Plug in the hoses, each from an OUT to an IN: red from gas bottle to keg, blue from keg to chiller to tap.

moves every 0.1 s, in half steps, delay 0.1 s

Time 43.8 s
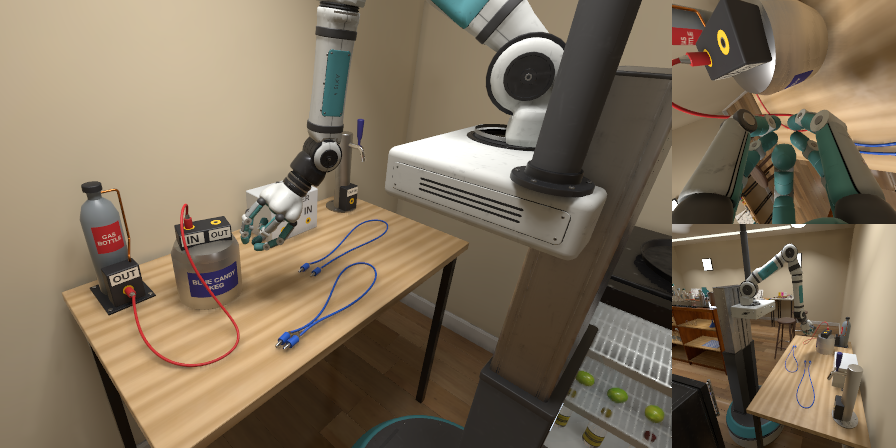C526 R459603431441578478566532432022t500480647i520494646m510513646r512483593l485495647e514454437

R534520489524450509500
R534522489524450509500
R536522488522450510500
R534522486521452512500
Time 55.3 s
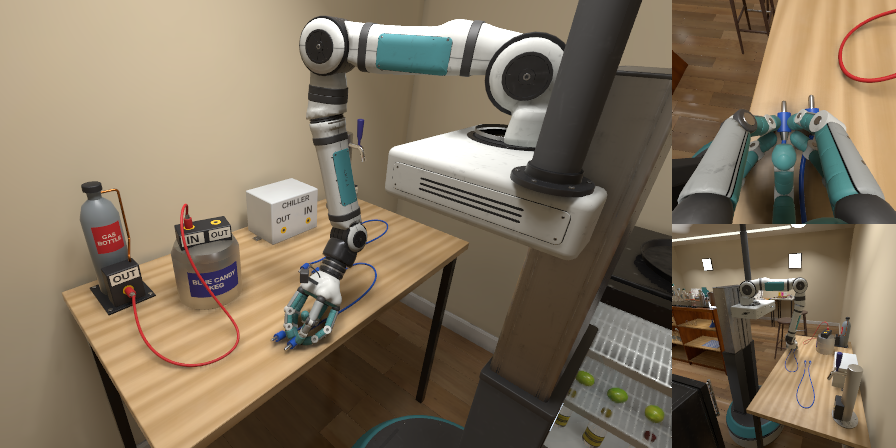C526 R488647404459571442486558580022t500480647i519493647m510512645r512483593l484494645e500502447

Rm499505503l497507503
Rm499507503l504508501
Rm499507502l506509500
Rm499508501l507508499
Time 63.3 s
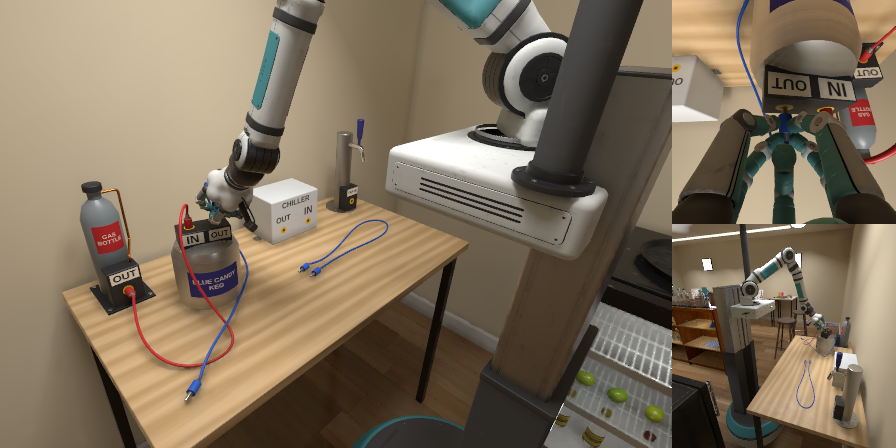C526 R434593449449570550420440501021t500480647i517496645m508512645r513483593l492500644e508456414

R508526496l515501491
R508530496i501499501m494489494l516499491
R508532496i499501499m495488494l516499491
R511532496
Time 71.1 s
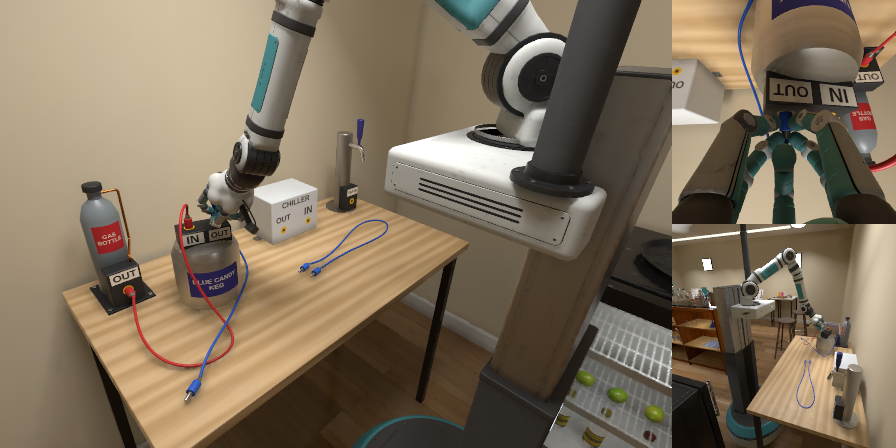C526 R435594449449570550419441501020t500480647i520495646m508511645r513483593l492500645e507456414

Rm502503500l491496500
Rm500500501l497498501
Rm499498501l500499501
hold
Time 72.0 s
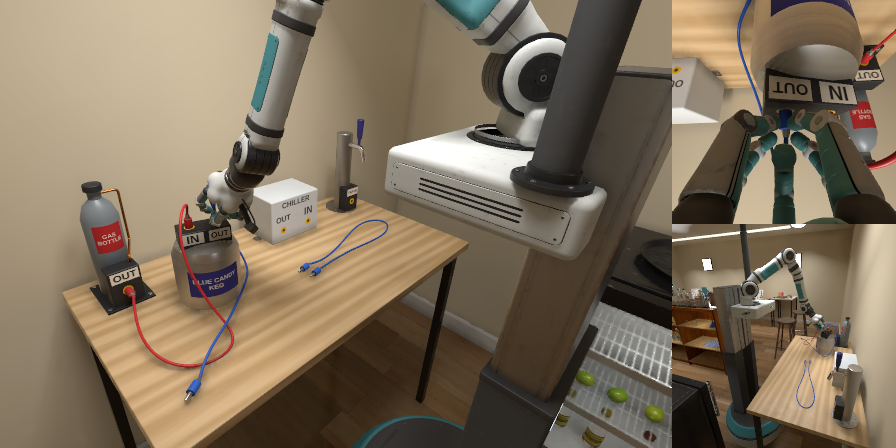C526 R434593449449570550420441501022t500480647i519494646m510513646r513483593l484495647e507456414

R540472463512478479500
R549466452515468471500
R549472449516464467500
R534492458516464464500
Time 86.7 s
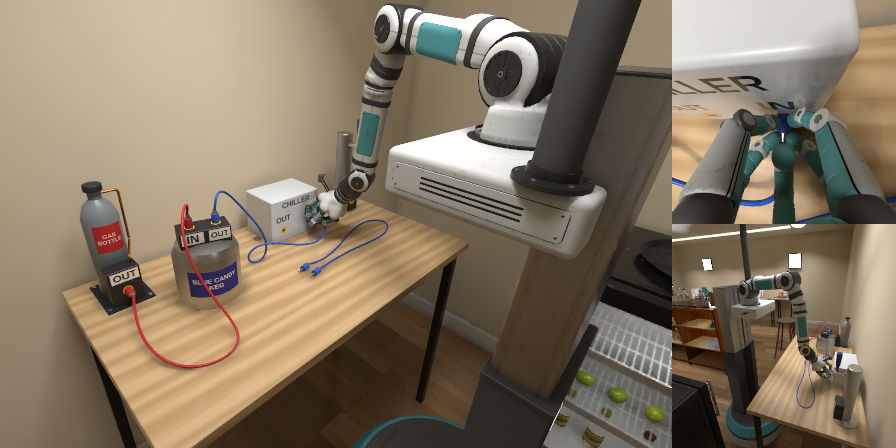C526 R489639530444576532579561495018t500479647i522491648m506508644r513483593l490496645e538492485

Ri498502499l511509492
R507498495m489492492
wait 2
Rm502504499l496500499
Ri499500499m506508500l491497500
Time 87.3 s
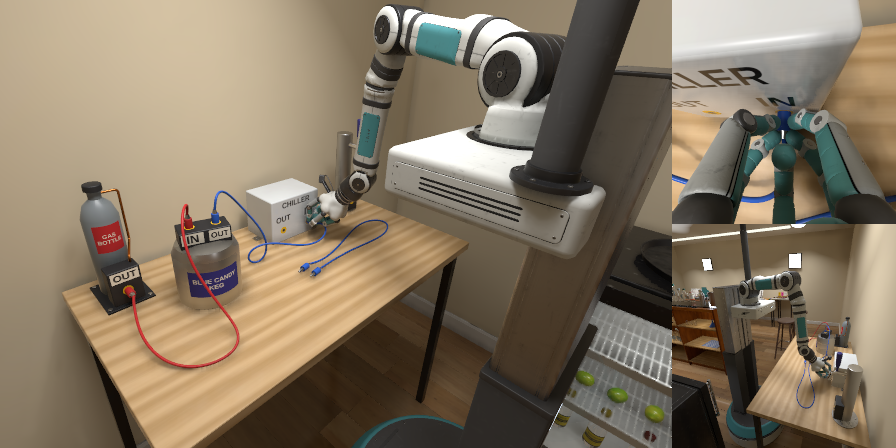C526 R490639529444576533579561495018t500480647i520493647m507506644r513483593l491495645e538493485

Rl491497500
Rm506508500l491496500
Rm502503500l496498500
Rm500500499l500500499
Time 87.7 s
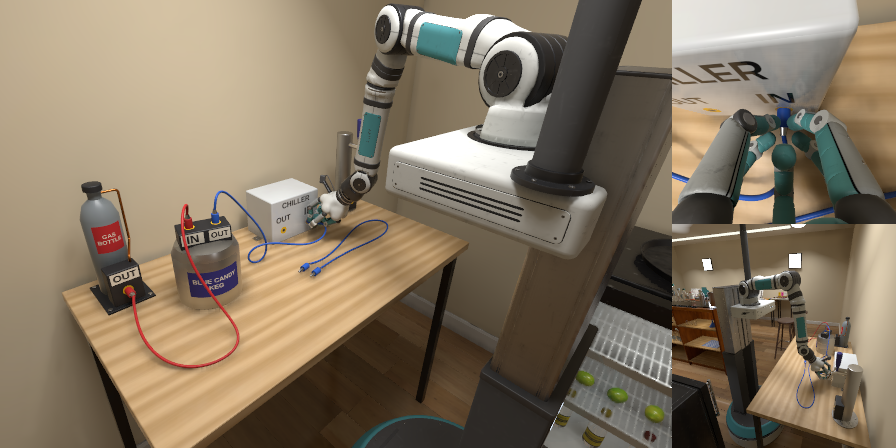C526 R491639529444576532579561495024t500480647i519494646m512514644r513483593l482492644e538493485

Rm499498500l502501500
Rt500501498
Rt500502498
Rt500502498
Rt500500501
hold
R504494498500498500500t500499502
R516468493502490501500
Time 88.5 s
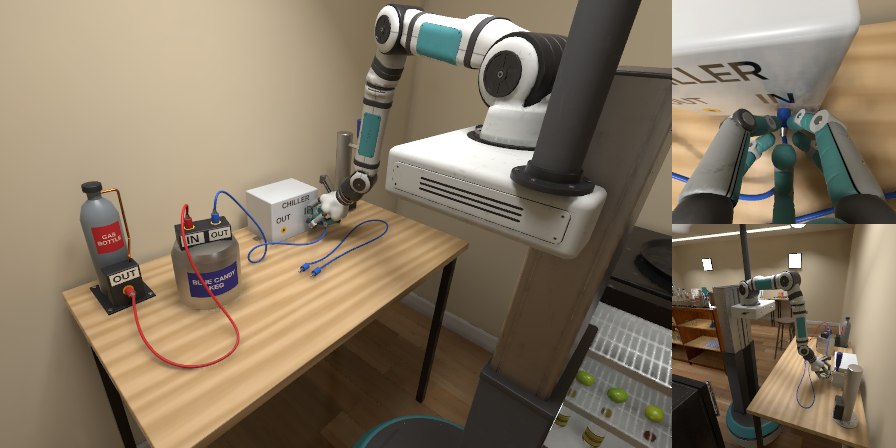C526 R490639529444576532579561495023t500480646i519493646m512513643r513483593l483493644e538493485

R530442485503478503500m499500501l500500501
R536432475505464504500m498500502l501501502
R533440465505454504500t500500499m498500502l501502502
R521464455505448504500m498500502
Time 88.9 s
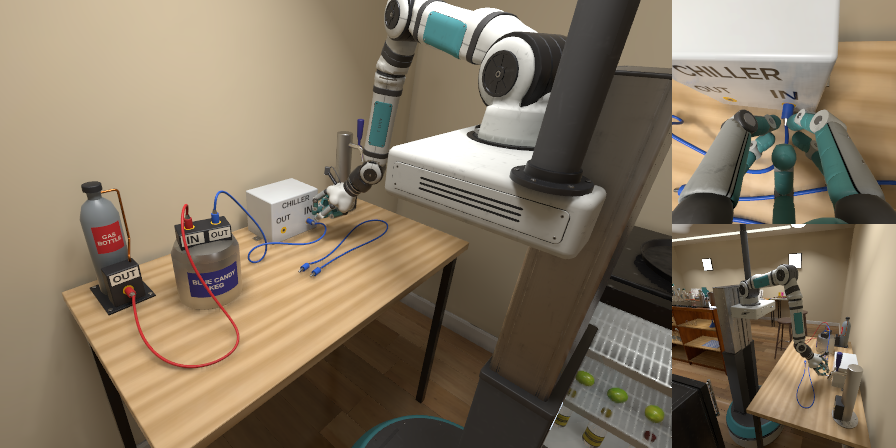C526 R495629526438575525578562509023t500480647i519493646m512513644r513483593l483493645e545484486

R509488448505446504500l502502501
R503500446505448504500
R500502446505448504500
R499502448506446505500
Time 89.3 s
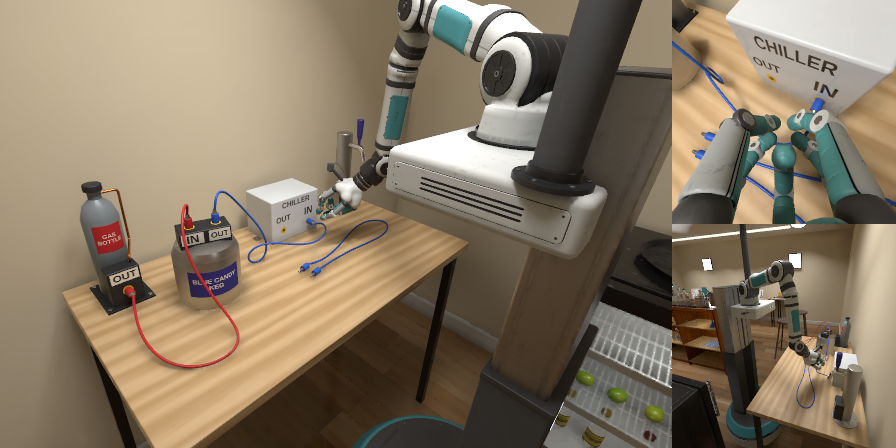C526 R498625515431572503567563539023t500480646i519493646m510514646r513483593l484495647e550481488

R499502448506446505500
R500500446505448504500
R499500448506448502500
R497502446507448503500
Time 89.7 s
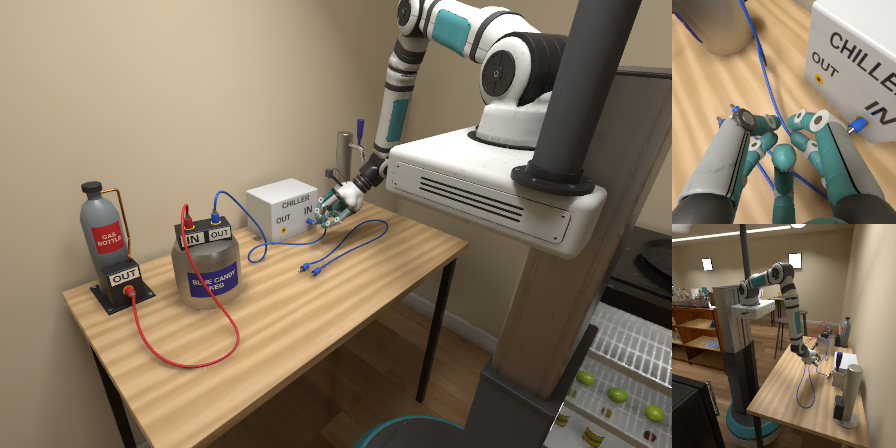C526 R497625503432571479544562565023t500480646i519493646m510513646r513483593l485495647e550483488

R496502448506448505500
R498510452505448504500
R499520460505450504500
R500532474503460503500
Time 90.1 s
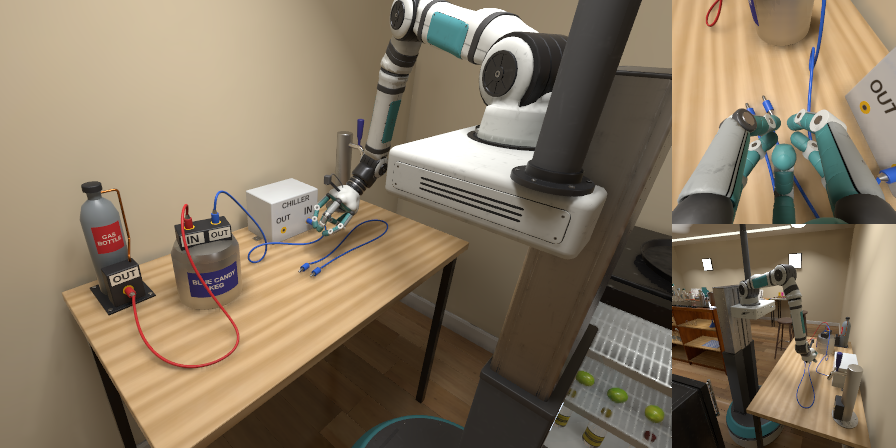C526 R497626491443570458514559579023t500480646i519493646m510513646r513483593l485495647e546486487

R500536487503470503500
R501524496502484501500
R501508498
hold
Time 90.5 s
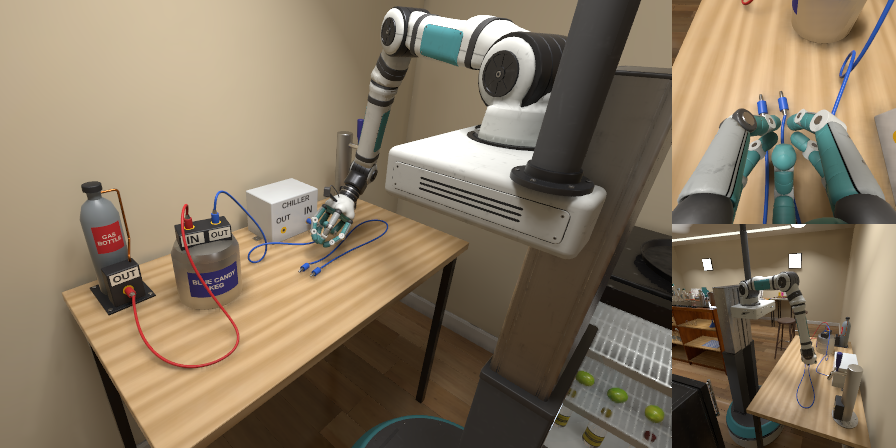C526 R497633488453570447494558582023t500480646i519493646m510513646r513483593l485495647e542494487

hold
R490508490502494501500
R481520479502488501500
R473528470500484500500
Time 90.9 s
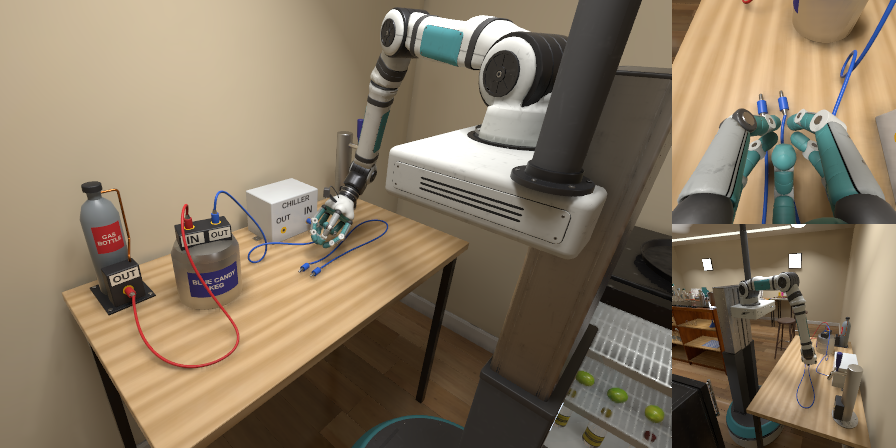C526 R496633488453571447494557582023t500480646i519493646m510513646r513483593l485495647e541495487

R470530468500482500500
R473538470500484500500
R480542476500488500500
R490534487500492500500
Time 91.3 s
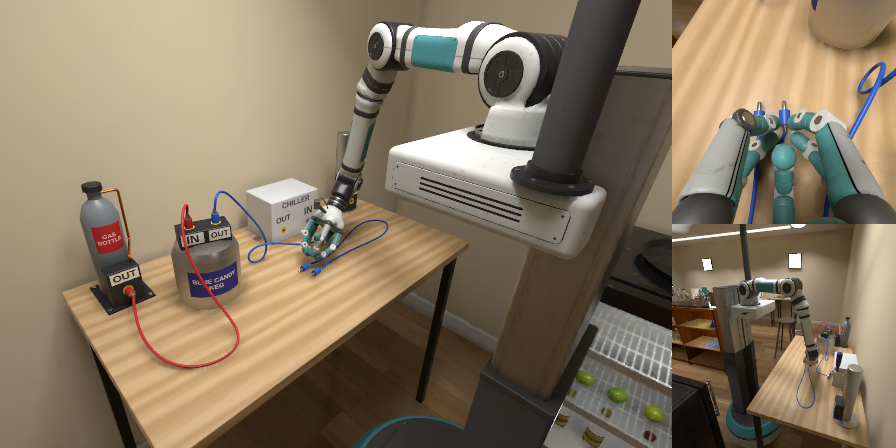C526 R490640481460571442484557580023t500480646i519493646m510513646r513483593l485495647e534503484

R497522495
R500510500
hold
Rm499501501l498501501
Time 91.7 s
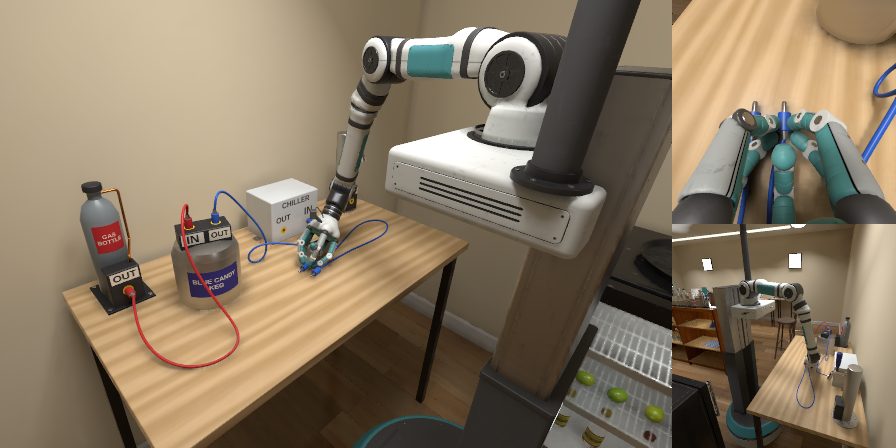C526 R488647479463571439480557579022t500480646i519493646m510512646r513483593l486494646e532508483

Rm498502502l496502501
Rm492494499l508505498
Rm487486488l517508489
Rm488487488l516507489
Rm490491490l512505491
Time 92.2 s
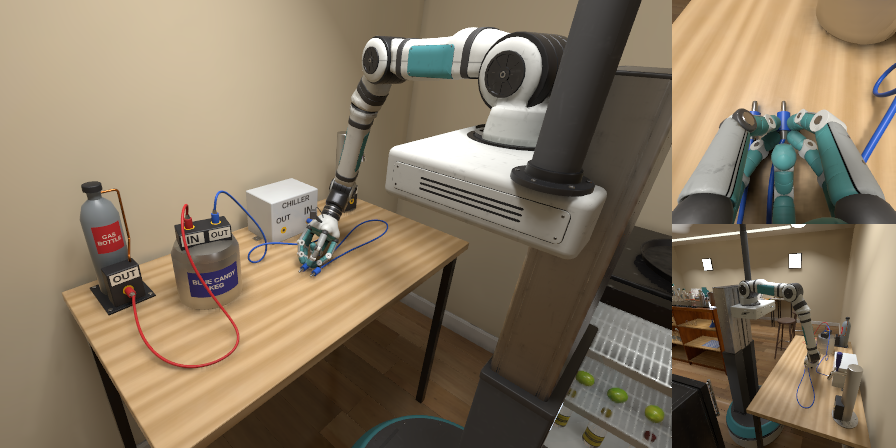C526 R488647479463571440480557579019t500480646i519493646m507508646r513483593l490496645e532509483

Rm489493492l510506493
Rt500501500
hold
hold
hold
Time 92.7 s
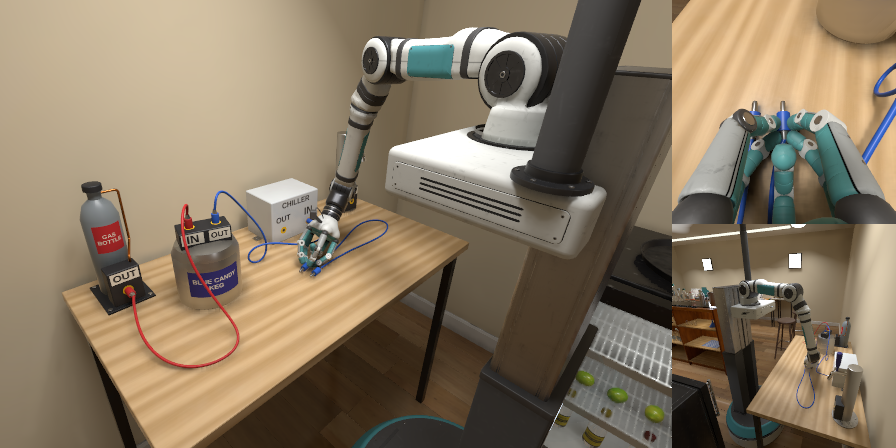C526 R488647479463571440480557579018t500480646i519493646m507508644r513483593l491496644e532509483

hold
R503462500500512500500
R503426500496524499500
R504408501493534499500
R504414501490542500500
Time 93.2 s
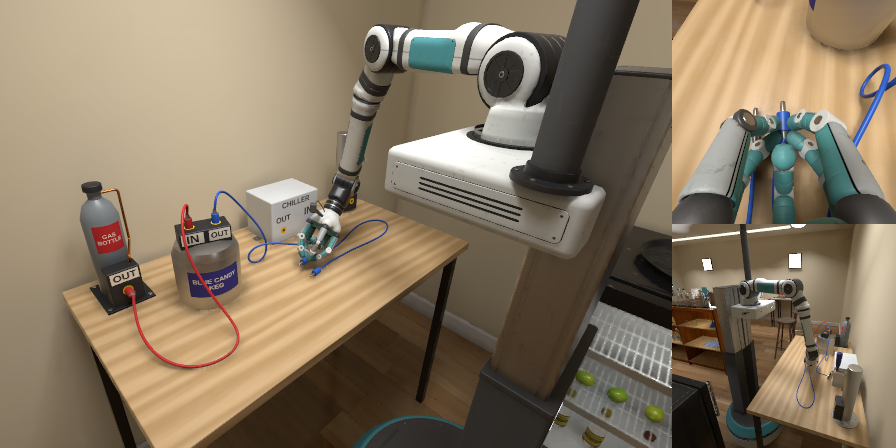C526 R488642479459571442485558580018t500480647i519493646m507508644r513483593l491496644e534500484

R502446510487548500500
R503484515487552500500
R503504518487554500500
R503506518488554498500
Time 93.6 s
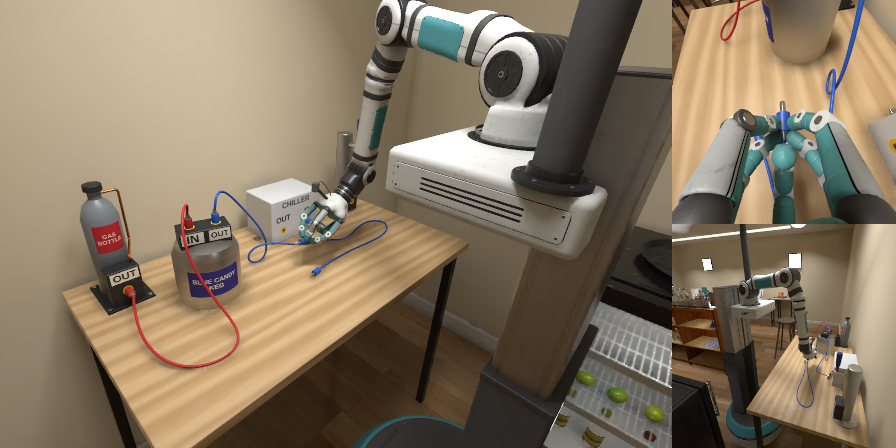C526 R488628481440566455515564575018t500480647i519493646m507508644r513483593l491496644e539488485

R503506518488552498500
R502506517488552498500
R502506517487554500500
R502506517488554498500
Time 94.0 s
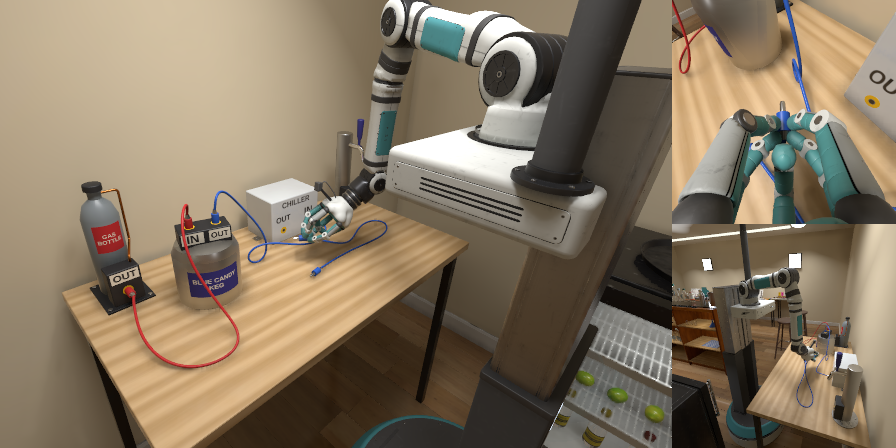C526 R488630486427564476543570557018t500480647i519493646m507508644r513483593l491497644e541489486

R501506518488554498500
R499506517490554500500
R499506517490554500500
R498506519488554498500
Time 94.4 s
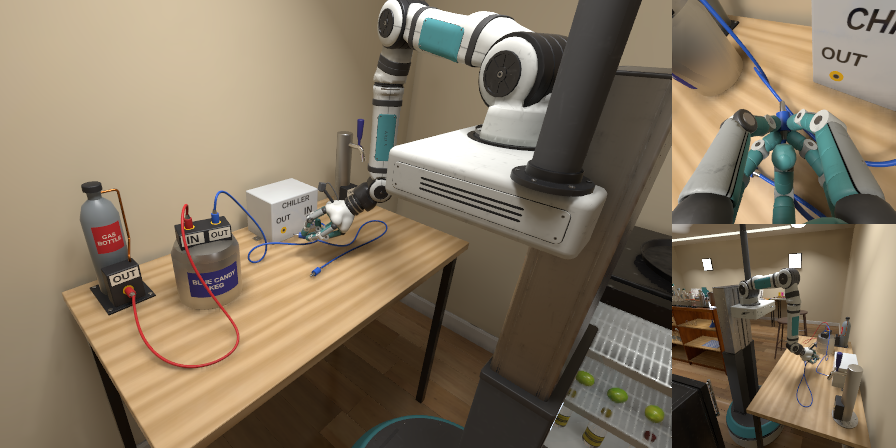C526 R488631491423564497560573533018t500480647i519493646m507508644r513483593l491497644e539490485

R489514527488554498500
R477524535488552498500
R467528538491540498500
R466528532496528499500
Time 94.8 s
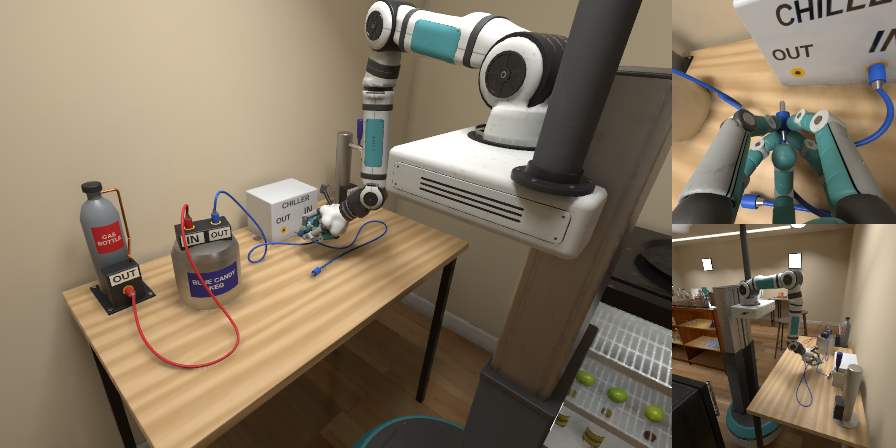C526 R485635498429566524567574496018t500480647i519493646m507508644r513483593l491497644e531492481

R479516519
R495504506500504500500
R502498501
hold
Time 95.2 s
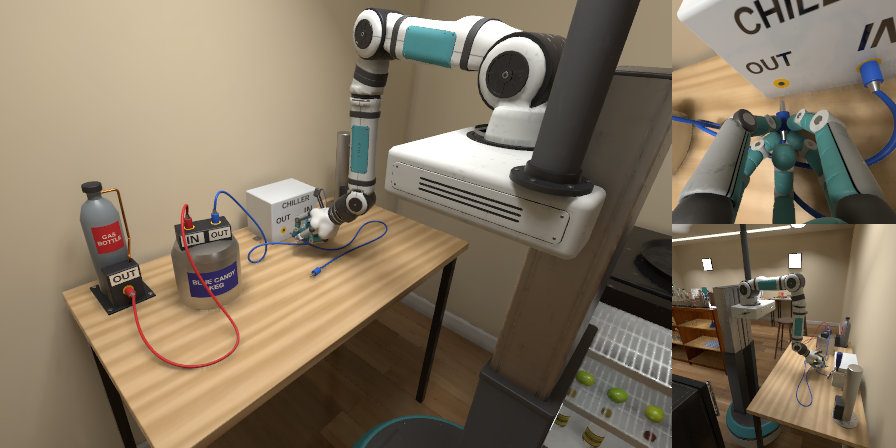C526 R480639503432567531566574486018t500480647i519493646m507508644r513483593l491497644e526495478

hold
hold
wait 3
R495498503500504500500
R488498506502508501500
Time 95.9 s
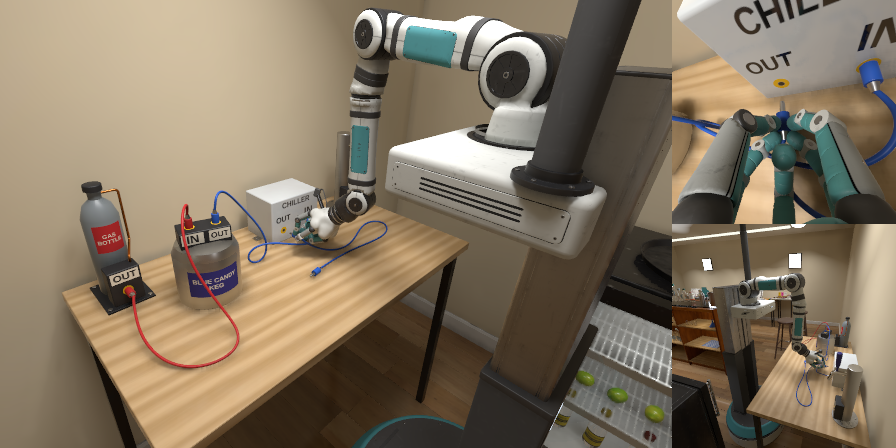C526 R480639503433567532566574486018t500480647i519493646m507508644r513483593l491497644e526496478

R482498509502510501500
R481498511502510501500
R481498513502508501500
R483498515502506501500
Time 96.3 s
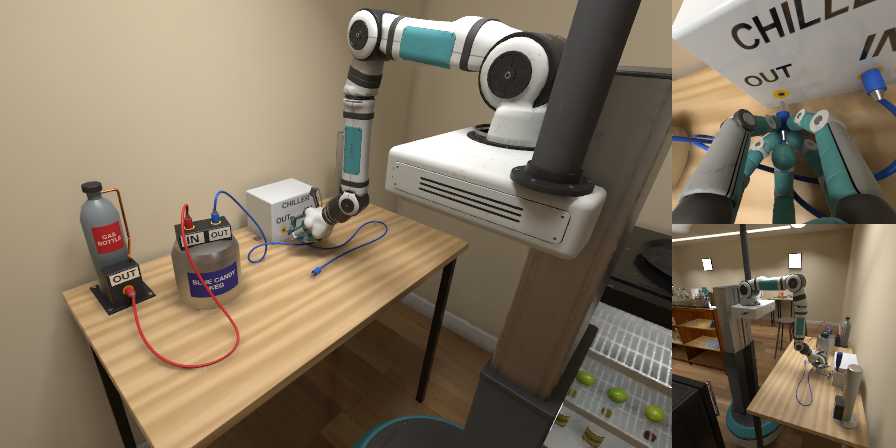C526 R476639505434566537565574482018t500480647i519493646m507508644r513483593l491497644e523496476

R487498513
R492498509
R496498505
hold
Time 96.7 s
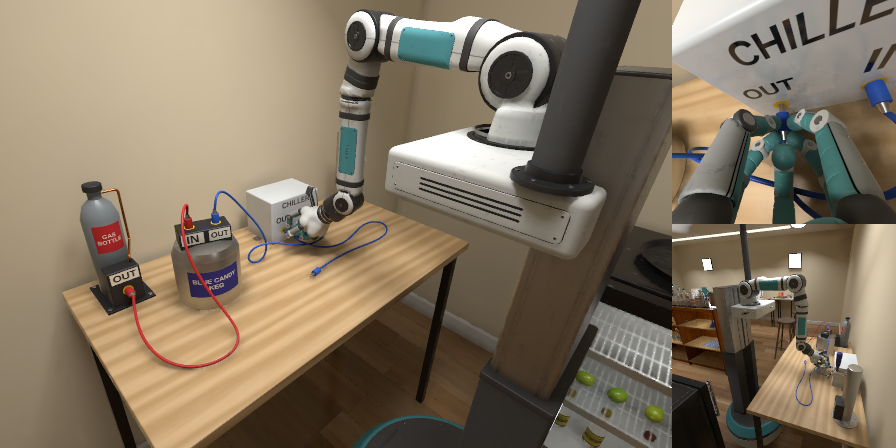C526 R473639507435566538564574482018t500480646i519493646m507508645r513483593l490497644e522497475

hold
R498498506
R493496512
R487494516
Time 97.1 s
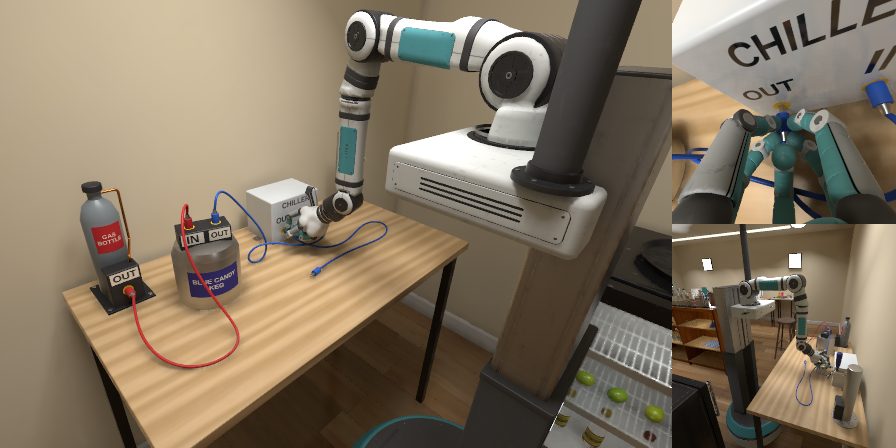C526 R473639508435566538564574482018t500481646i519493646m507509645r513483593l490498644e522497475

R484492520
R482492522
R481490523t500499500
R477488528m492488491l514500493
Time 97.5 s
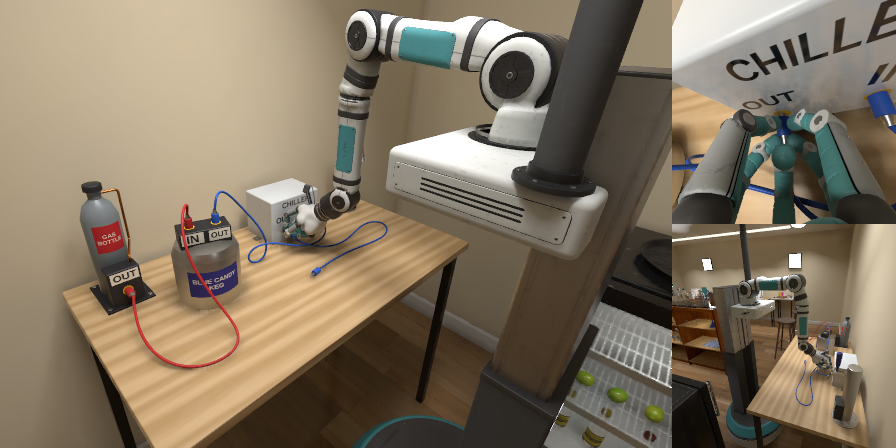C526 R471639510435566538565574481020t500481646i519493646m504512645r513483593l487502644e522497475

R473488530l514500493
R473486530
R475482531m493485492
R479482529
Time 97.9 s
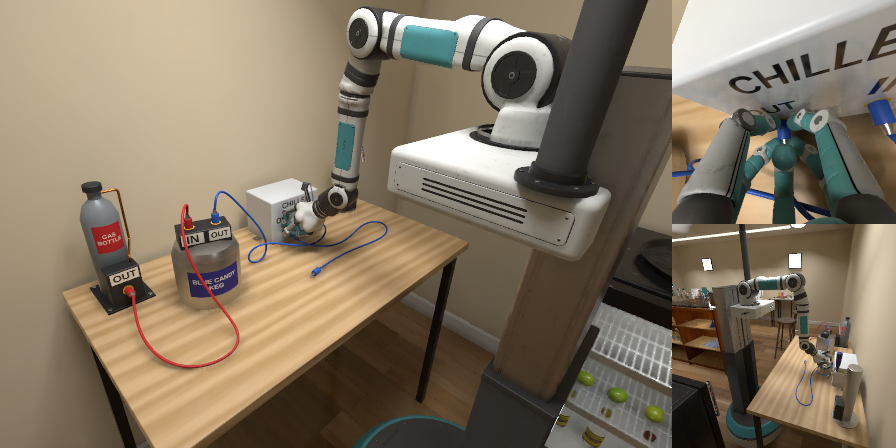C526 R470638512436567537565573481021t500481646i519493646m503516645r513483593l486506644e522496475

R483482525
R487488516
R494494508
R499500502
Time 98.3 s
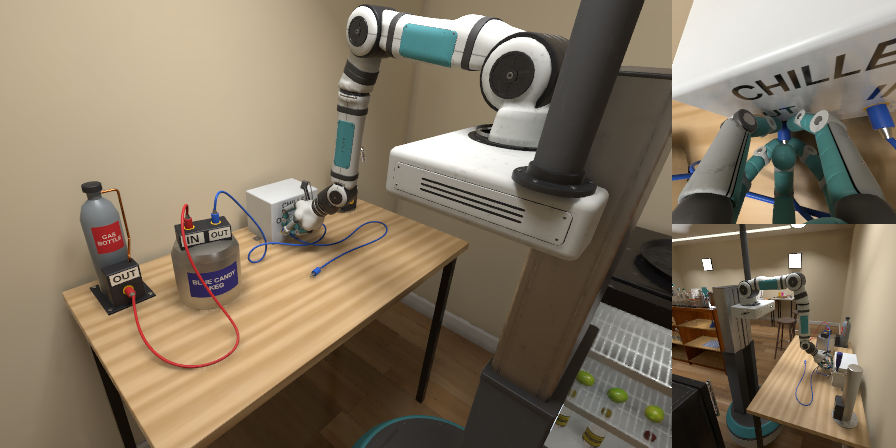C526 R470637512436567537565573481022t500482645i519494646m502518646r513483593l485507644e522495475

R504504495t500498501
R508506491m492487492l515500493
R510506488m490490492l513503492
Rm488493493l511506493
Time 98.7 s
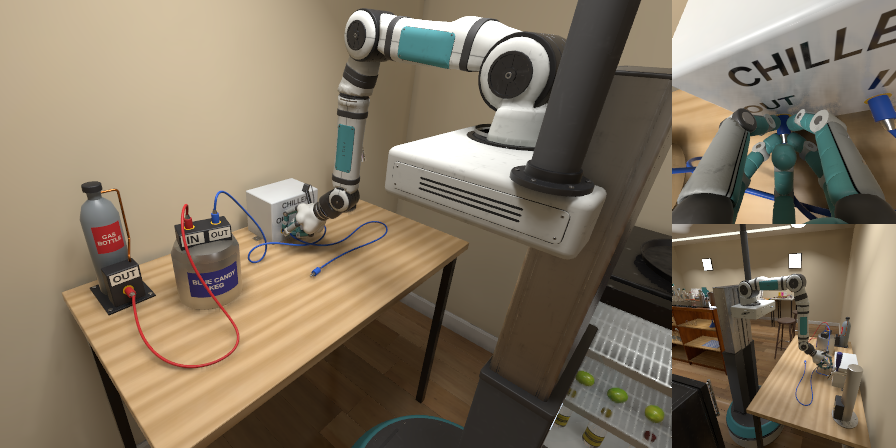C526 R471638510435566538564574481020t500479647i519494646m505511645r513483593l489500644e522496475

R508502493
hold
hold
hold
Rm506508500l491497500
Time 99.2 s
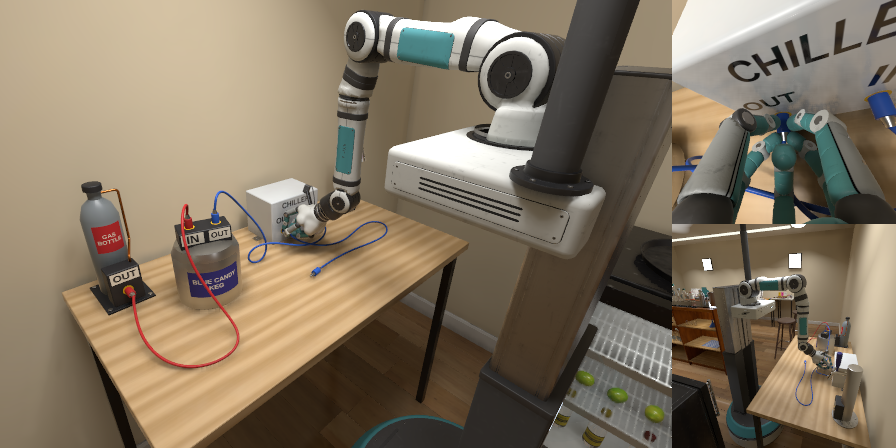C526 R471639510435565539564575482019t500479647i519494646m506510645r513483593l489499645e521497475

hold
Rl491497500
Rl495498501
Rm500499501l501499502
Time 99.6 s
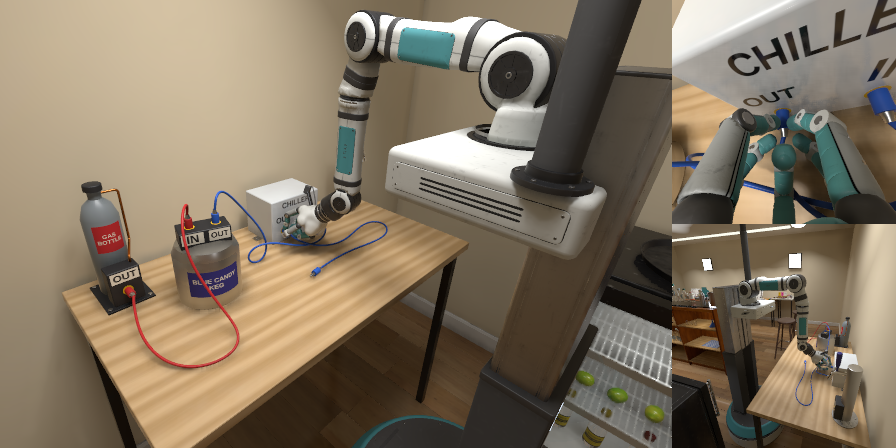C526 R472639509435565539564575482025t500479647i519494646m511517645r513483593l481496644e521497475

Rm498497501l503499502
Rt500501500m498496501l504500501
hold
Rl502500500
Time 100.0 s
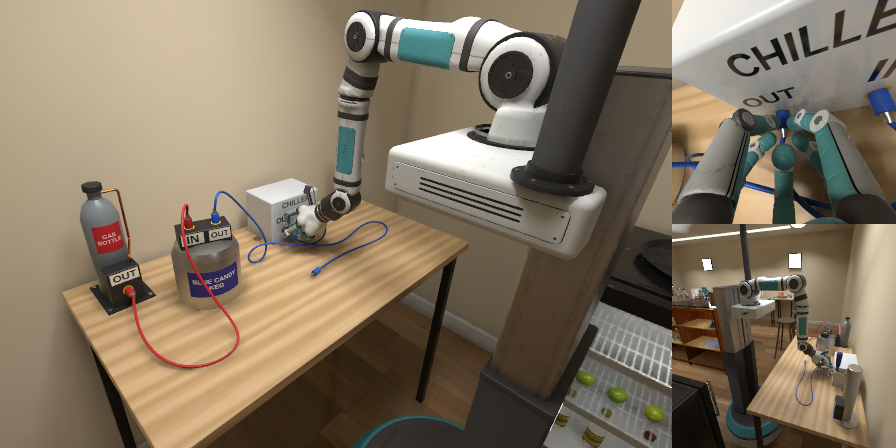C526 R472639509435565539564575482024t500479647i519494646m510515646r513483593l483495647e521497475

hold
hold
R519468495502486501500
R537438489504472501500
R550428486509460502500
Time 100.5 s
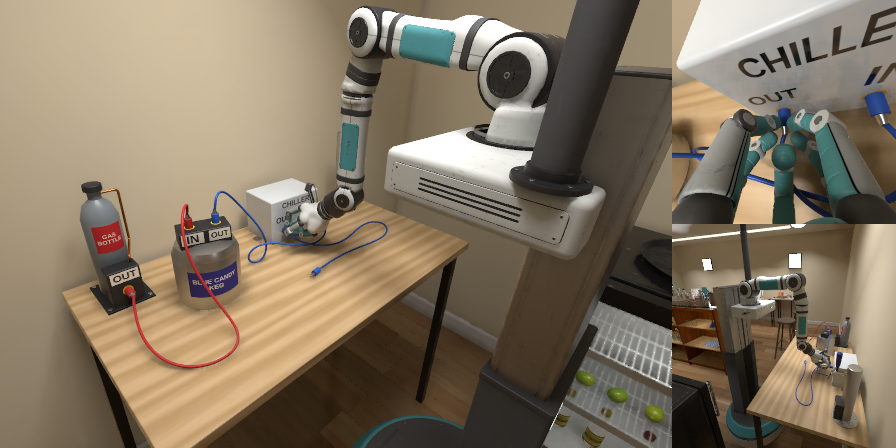C526 R474635508432565535565575487022t500480647i519494646m510513647r513483593l485495647e523495476

R551438482512452502500
R544464477511448499500
R537486473511446499500
R534498474512444502500
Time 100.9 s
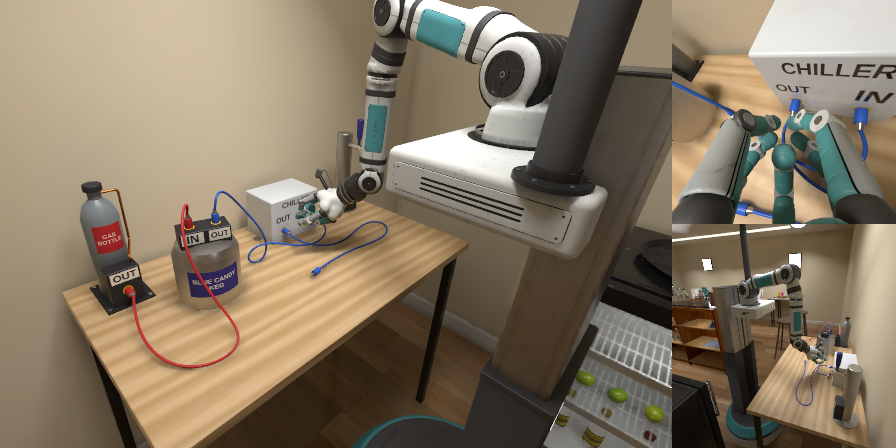C526 R482625504425563518566575512022t500480647i519494646m510513646r513483593l485495647e536484482

R533500475512444502500
R533498475510446500500
R533498472510446500500
R533500472510446500500
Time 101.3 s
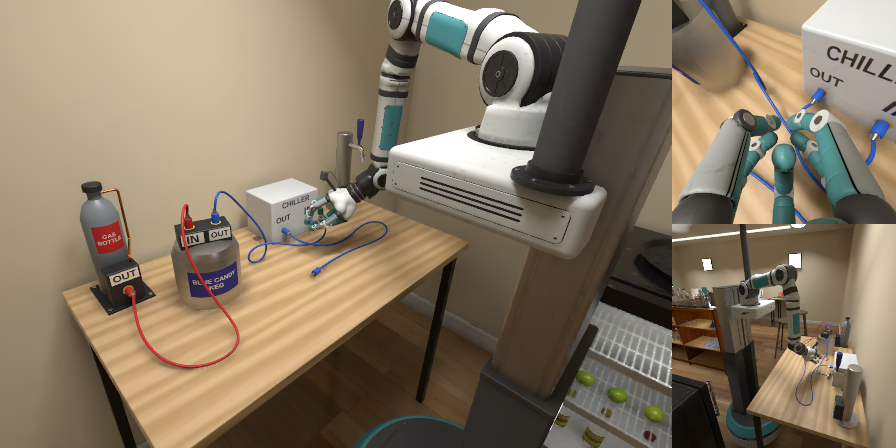C526 R490625497423563489552572546022t500480647i519494646m510513646r513483593l485495647e545485487

R533502472510448500500
R533500472511448499500
R531500474511446499500
R531500474511446499500
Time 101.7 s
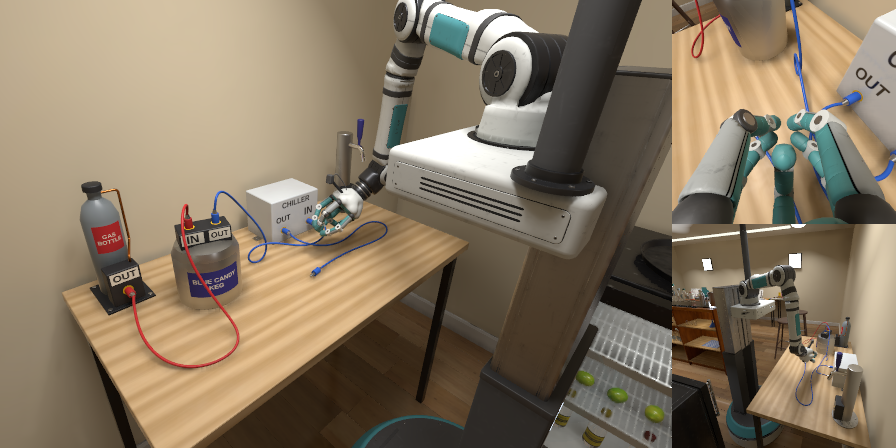C526 R497625491432565465529567568022t500480647i519494646m510513646r513483593l485495647e549486488

R530502473510446500500
R524508476512446502500
R522520479511450499500
R513532487508458499500
